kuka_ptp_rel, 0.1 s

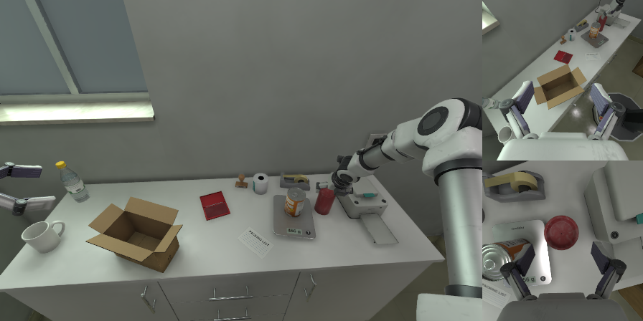R joints 122 37 88 -78 -15 66, 620 -542 138, 37 -19 -91, -46 -89 0, 96. L joints 166 38 113 28 -33 76, 549 277 457, 46 -68 -58, -87 -48 -12, 96. Torso joints 737. Camera 139 -24 764, 76 -22 -61, -27 -96 0

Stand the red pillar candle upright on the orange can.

R: PTP_REL {A1 -2.18, A2 -0.69, A3 -2.03, A4 2.91, A5 1.15, A6 -2.23}
L: PTP_REL {A1 -0.08, A2 -0.06, A3 -0.08, A4 0.08, A5 -0.05, A6 -0.05}
